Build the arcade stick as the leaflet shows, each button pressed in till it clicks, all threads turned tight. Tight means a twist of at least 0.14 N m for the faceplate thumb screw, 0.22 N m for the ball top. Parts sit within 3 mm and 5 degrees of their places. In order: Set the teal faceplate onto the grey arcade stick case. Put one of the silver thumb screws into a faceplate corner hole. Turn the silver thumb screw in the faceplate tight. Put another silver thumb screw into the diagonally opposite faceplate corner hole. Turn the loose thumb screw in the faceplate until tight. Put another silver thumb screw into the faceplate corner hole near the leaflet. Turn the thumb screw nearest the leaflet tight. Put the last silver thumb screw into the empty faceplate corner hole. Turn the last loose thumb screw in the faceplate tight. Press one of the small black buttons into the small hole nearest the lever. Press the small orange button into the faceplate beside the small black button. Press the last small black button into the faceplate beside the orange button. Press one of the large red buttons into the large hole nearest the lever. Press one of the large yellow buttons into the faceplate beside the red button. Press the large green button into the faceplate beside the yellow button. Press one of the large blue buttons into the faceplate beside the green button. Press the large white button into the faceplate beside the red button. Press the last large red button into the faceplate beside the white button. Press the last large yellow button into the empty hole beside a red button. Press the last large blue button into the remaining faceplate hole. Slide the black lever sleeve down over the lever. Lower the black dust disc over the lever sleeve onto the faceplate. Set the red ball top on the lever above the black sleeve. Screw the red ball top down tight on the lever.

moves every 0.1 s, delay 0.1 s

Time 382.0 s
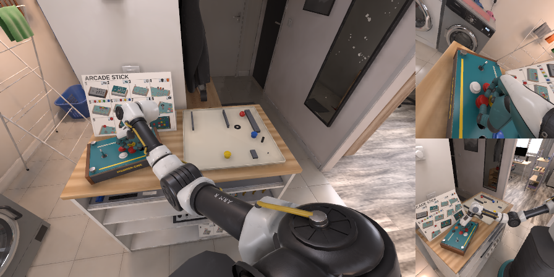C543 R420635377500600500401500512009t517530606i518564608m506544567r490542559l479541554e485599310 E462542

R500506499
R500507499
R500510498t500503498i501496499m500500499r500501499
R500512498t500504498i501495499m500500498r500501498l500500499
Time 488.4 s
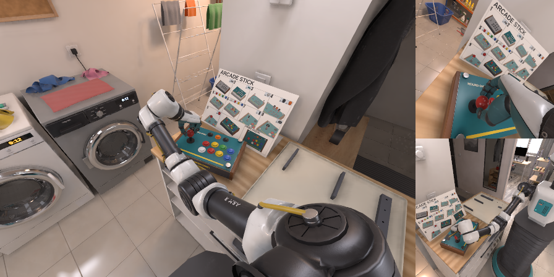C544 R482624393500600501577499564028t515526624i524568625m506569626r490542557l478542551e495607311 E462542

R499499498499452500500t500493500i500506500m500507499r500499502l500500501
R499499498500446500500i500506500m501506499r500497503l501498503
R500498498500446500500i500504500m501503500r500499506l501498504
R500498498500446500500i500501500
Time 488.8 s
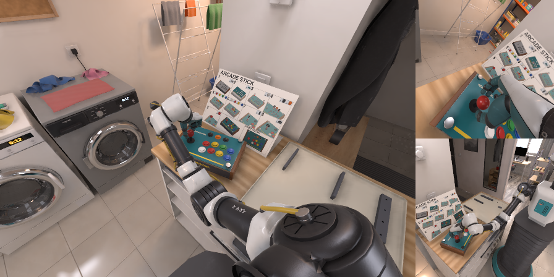C543 R481624393500600500524500597041t515520624i524575625m506576625r490540559l478540553e504615307 E462542

R501498498500445500500r500500503l501499503
R501498498500445501500t500499501r500500502l501499502
R501498498499445501500t500504501i500495500m500495500r500500503l500500504
R501498498499446501500
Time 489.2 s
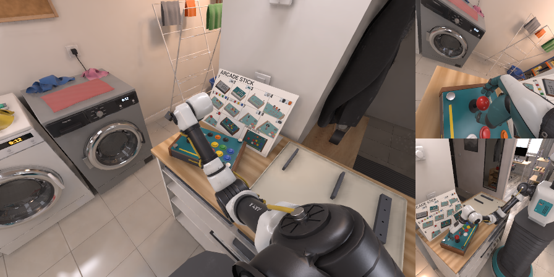C543 R481624393501600500452500588042t515518624i524575625m507576625r490540564l479538557e521618311 E462542

R501497498499457501500t500505500i500495500m500495500l500501502
R500497498500476501500t500505500i500495500m500495500
Rt500501500i500499500m500499500
Rt500508498i500497499m500496498r500500499l500500499
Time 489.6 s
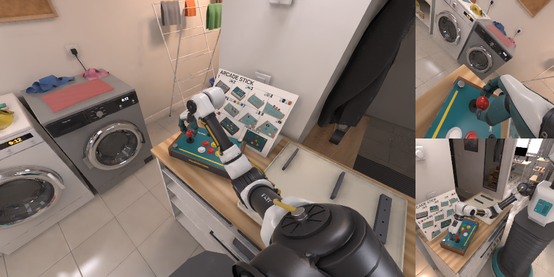C544 R481624392500600500417500555030t515524625i524568625m506570626r490540566l479539560e533613317 E462542

Rt501519495i499493498m499492497r500500497l500500497
Rt503528491i498488497m499487495l501500497
R500498499500511500500t503526491m499486495r500500497
R499498500500531500500t503524492r500500497l501501497
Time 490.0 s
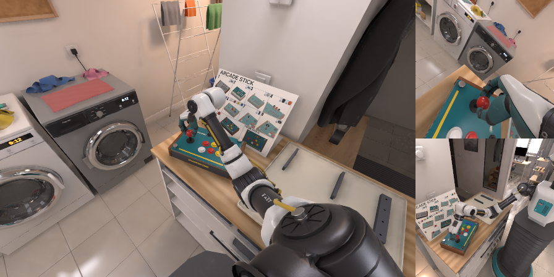C543 R481624392500600500417500556026t515527624i523566625m506570625r490540563l479539557e534613318 E462542

R498498500500548500500t501520494m500487496
R498498500500555500500t500522493i499490497m500486495r500500497
R499498500500557500500t500525491i499488497m500485495r500500497l500500498
R499498499500556499500t501528489i499487496m500484494l500500498
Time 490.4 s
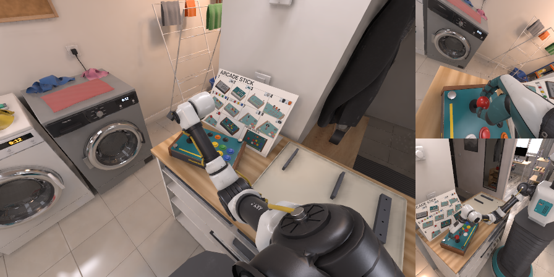C543 R481624393499600499465500594025t516527624i523566625m506569625r490540560l479540554e523618311 E462542

R500498499500557499500t502530489i499487496m500483494r500501497l500500498
R500498499500556499500l500501498
R500498499500557499500t502529489m499482493
R500498499500556498500t502526490i498489496m499484493r499501499
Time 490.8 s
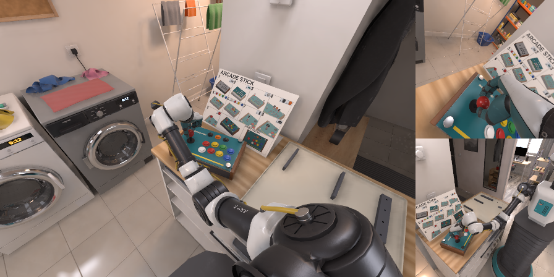C543 R481624393499600500539501592025t515528624i524565625m507570626r490541557l479541552e505616307 E462542

R500498498500545498500t502529489i497487496m499482493l500501499
R500498497500525499500t504528489r499502499
R501498497t505529489
Rt507529489
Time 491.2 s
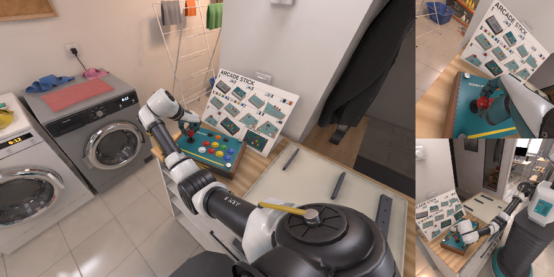C544 R481624393500600500578500562025t512528624i524565625m507571626r490542556l478542551e496607310 E462542

hold
Rt505522493i498491497m499485495
Rt501508498i499497499m500495498
Rt499499500i500501500m500501500
Rt499497500i500503500m500503500
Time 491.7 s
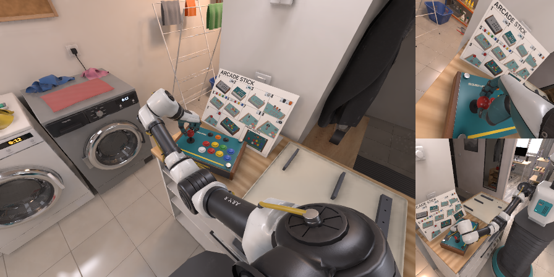C544 R481624393500600500578500562026t513527624i524566625m507571626r490543556l478542551e495606311 E462542

Rt500495500i500505500m500504500
hold
Rt500497500m500501500
Rm500498500
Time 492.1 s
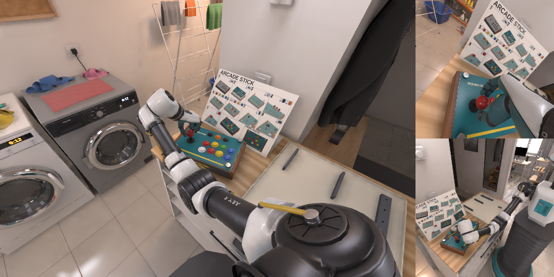C543 R481624393500600500579500562035t512523624i524571625m507576626r490543556l478542551e495607311 E462542

Rt501495500i500503500m500501500r500499502l500499501
R499498499500498500500t502496500i500504500r501497503l501497503
R500498498500493500500m499501499r500498506l500499504
R500498498500476500500r500499504l500499503
R500498498500459500500t501500500r500500503l500499506
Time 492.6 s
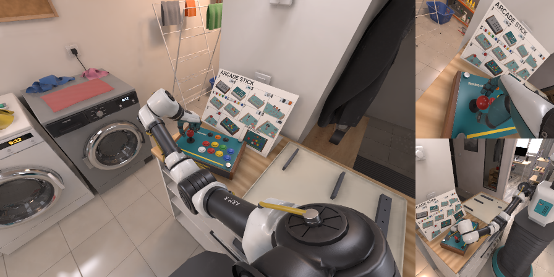C543 R481624393500600500576500565042t514518624i524575625m507576626r490540559l478540553e496607311 E462542

R500498497500448500500r500500502
R500498497501446500500r500500502
R501498498501446501500r500500502
R501498498500446501500r500500502
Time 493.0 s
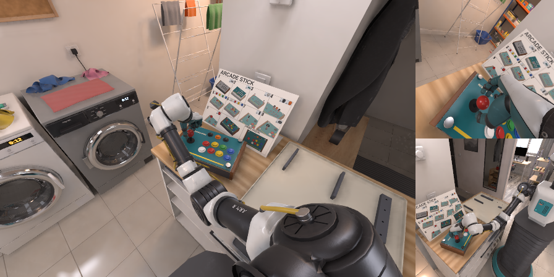C543 R481624393500600499524500597042t514518624i524575625m506575625r490540563l478539559e506616307 E462542

R500498498500445500500r500500502
R500498498500445500500t500504500i499496500m500496500r500500502
R500498498500445501500
R501497498499449501500t500504500i500496500m500496500
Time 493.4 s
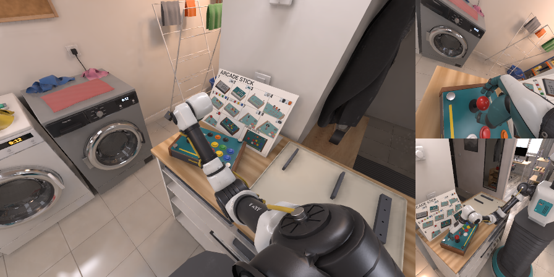C543 R481624393501600500452500588041t515519624i524575625m506575625r490540565l478539559e523618312 E462542

R501497498499466501500t500504500i500496500m500496500
R500497498500485501500i500496500m500496500
Rt500503500i500496500m500496500
R500498498500500501500t500500501i500496500m500501500
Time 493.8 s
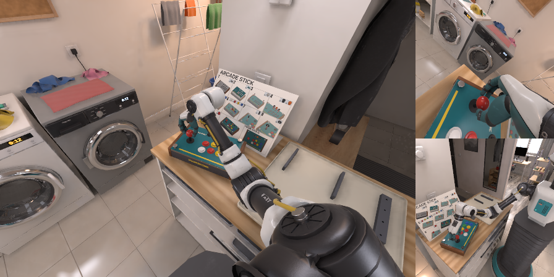C544 R481624392501600500417500555031t515524624i524569625m506570625r490540566l478539559e533613318 E462542

Rt500499500i500496500
Rt501505499i500499500m500497499
Rt502517496i499493498m500491498r500500498l501501498
R500499499500504500500t502518495m500490497r500500497l501501497
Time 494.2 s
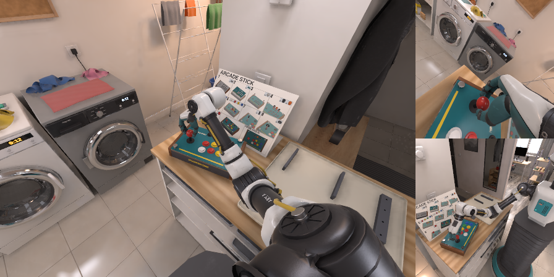C543 R481624392500600500417500555029t515524624i524566625m506570625r490540566l478539559e534613318 E462542

R499499499500521500500t502520494i498491497m500489496
R499499499500540500500t501520494i498491497m500488496r500500497l501501498
R499498500500552499500t502521494i498490497r500500497l501501498
R500498501500556499500t505524492i498490497m499486495l500500498
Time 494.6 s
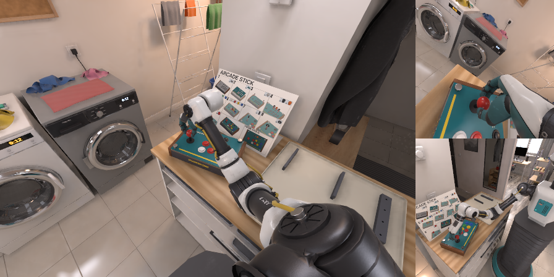C543 R481624392499600500433500574024t513527623i524565625m507569625r490540563l479540556e530616315 E462542

R500498501500556499500t508527491i498489497m499484494r500500497l500500498
R501498500500557499500t510529489m498483493l500500498
R502498500500557499500t512528490r500501497l500501498
R503498499500557498500t514528490m498482493l500501498
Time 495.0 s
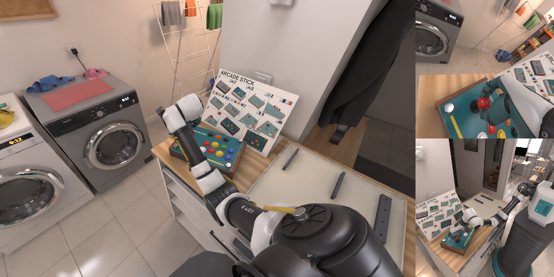C543 R481624393499600499502501600023t507528623i524562624m507569625r490540559l479540554e511618308 E462542

R503498499500557498500
R504498498500554498500t517527490i498492497r500501498l500501498
R505498496500537498500t514524491i498494497m497482493
Rt500516494i499496498m497484494r499501499
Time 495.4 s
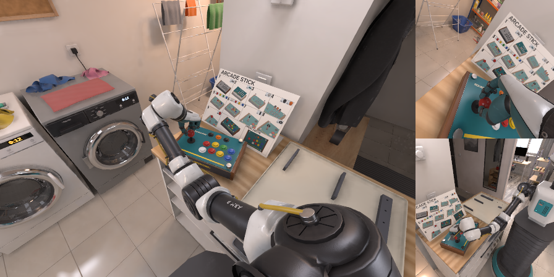C544 R481623394499600501568500573014t518535622i523558623m508571626r490541557l478541552e498609309 E462542

Rt494508498i500495499m499483495r499502499
Rt493505499i500495500m500485496
Rr500501500
Rt492503500m499487496
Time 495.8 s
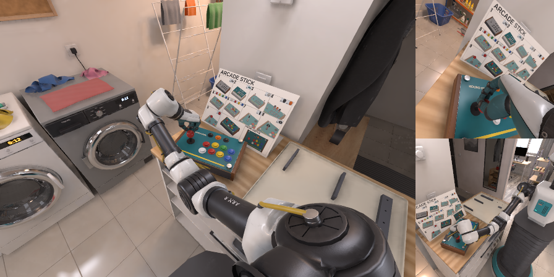C544 R481623393500600501578499562000t526546619i523556623m507566625r490543555l478542551e495606310 E462542

R501501494t491499502i500498500m499489497
Rt491495502i500500501m499491497
Rt493493502i500501500m499493497l500500501
Rt491486504i500506501m499498498r500499502l500500503
Rt490479505i501513501m499505499r500499505l501498506
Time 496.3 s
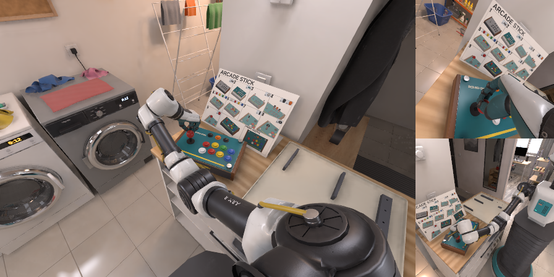C544 R481623394500600502578499562001t526545620i523557624m507565626r490543556l478542551e495606310 E462542

Rt490477505i500514501m499507499r500498506l501498505
Rt488473505m500507500
Rt488482501m500505500l500500502
Rt496494500r500500502l500500502
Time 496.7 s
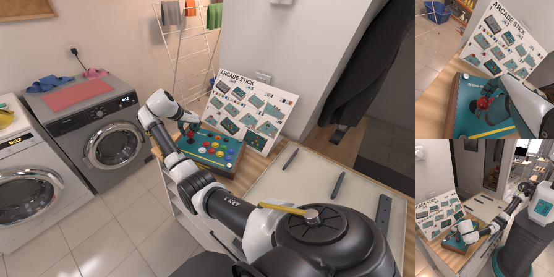C543 R481624393500600500578500562036t516521625i523571625m506572625r490541562l478540556e495607311 E462542

Rt500502500m500501500r500500502
R500498500500499500500t502502500i500503500m500502500r500500502
R500498499500497500500r500500502l500500501
R500498498500486500500
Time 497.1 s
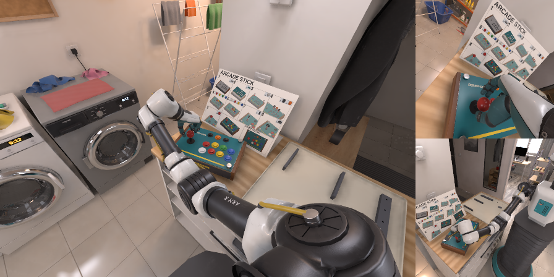C543 R481624393500600500578500563040t515519625i523573625m506575625r490541564l478540558e495607311 E462542

R500499498500467501500
R500498498500452501500r500499501l501499501
R500498497500447500500
R500498497500446500500
